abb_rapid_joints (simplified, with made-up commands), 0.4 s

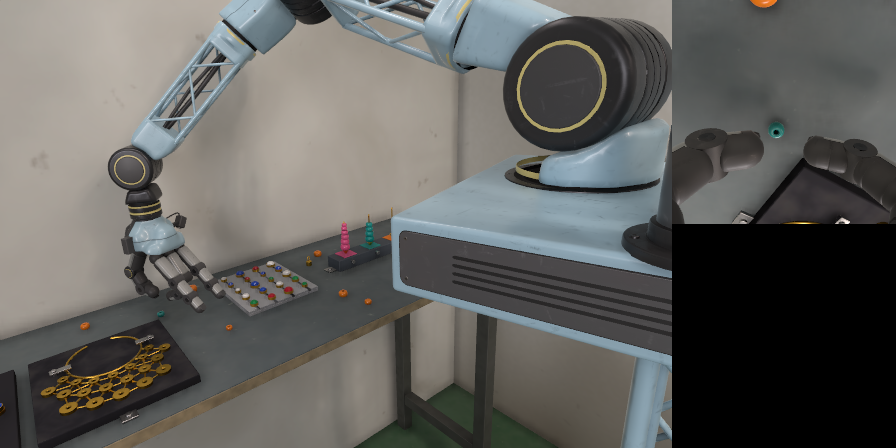R joints 11 64 37 88 -48 46 -149, 783 172 42, 0 1 -100, -97 -26 0, 27, tips 0 -26 158, 30 125 157, 0 24 160, -30 125 157. Torso joints 610. Base. Camera -55 582 457, 62 -72 -31, -77 -63 -7
MoveAbsJ [10.9,63.7,37.2,87.8,-48.5,45.7,-149.1], v10, fine, tool0;
g_MoveTo 27.1;
Set_thumb [0.0,-26.4,158.3];
Set_index [30.3,124.8,156.9];
Set_middle [0.0,24.0,159.9];
Set_ring [-30.3,124.6,157.2];
Set_torso [609.7];
Set_base [0.0,0.0,0.0];

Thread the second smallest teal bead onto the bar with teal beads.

MoveAbsJ [9.6,65.0,36.5,86.8,-49.6,44.7,-149.4], v50, fine, tool0;
g_MoveTo 27.2;
Set_thumb [0.0,-27.0,157.5];
Set_index [30.3,124.9,157.1];
Set_middle [0.0,24.5,159.7];
Set_ring [-30.3,124.6,157.3];
Set_base [0.1,0.0,0.0];
